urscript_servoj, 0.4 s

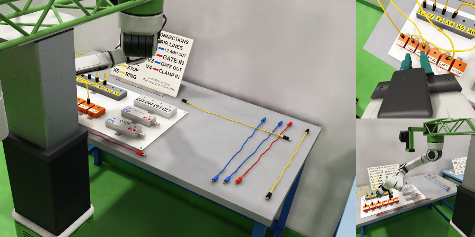R joints -31 63 -110 120 18 -108 114, 442 496 1014, 55 41 -73, 60 -80 0, 26. Torso joints 550. Base. Camera -676 -684 1813, 76 39 -53, 50 -86 8
servoj([-0.5411, 1.0945, -1.9154, 2.0931, 0.3157, -1.8884, 1.9899])
rq_move(185)
set_torso([0.550])
set_base([0.000, 0.000, 0.0000])

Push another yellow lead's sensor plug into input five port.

servoj([-0.0486, 1.2935, -1.9220, 2.4458, 0.5334, -1.4868, 1.4528])
set_torso([0.548])
set_base([0.000, 0.000, 0.0003])
